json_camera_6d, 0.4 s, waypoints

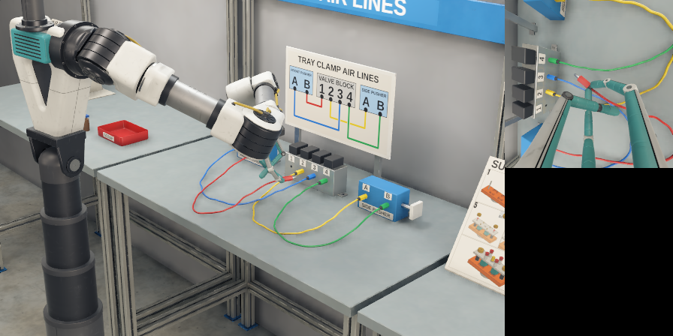R 86 27 2293, 40 78 48, -84 52 -14, 35, tips 0 53 154, 9 5 198, -8 3 198. Base. Camera 980, 0 -93 -38
{"arm": {"position": [0.086, 0.027, 2.293], "rotation": [0.359, 0.349, -0.866, -0.845, 0.516, -0.143], "gripper": 0.035, "thumb": [0.000, 0.053, 0.154], "index": [0.009, 0.005, 0.198], "middle": [-0.008, 0.003, 0.198]}, "base": [0.000, 0.000, 0.000]}

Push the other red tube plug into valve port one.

{"arm": {"position": [0.075, 0.002, 2.395], "rotation": [0.662, 0.281, -0.695, -0.676, 0.624, -0.392], "gripper": 0.020, "thumb": [0.000, 0.053, 0.154], "index": [-0.001, 0.004, 0.195], "middle": [0.003, 0.002, 0.195]}, "base": [0.000, 0.000, 0.000]}
